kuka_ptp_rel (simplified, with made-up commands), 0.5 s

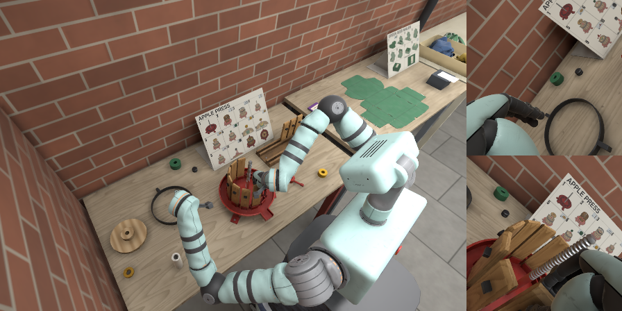R joints 133 22 -106 110 111 -90 162, 417 42 214, 0 0 -100, 93 -37 1, 7, tips 13 30 104, 17 49 105, 4 49 105. L joints 42 39 12 110 96 -134 52, 524 319 242, 0 0 -100, -96 30 0, 81, tips 13 10 103, 18 -89 104, 3 -90 105. Torso joints 220. Base. Camera 79 527 1092, 46 -46 -76, -68 -73 3

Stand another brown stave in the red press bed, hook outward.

R: PTP_REL {A1 -0.04, A2 0.45, A3 -0.10, A4 1.02, A5 -1.26, A6 0.22, A7 0.02}
R: GRIP(0.0)
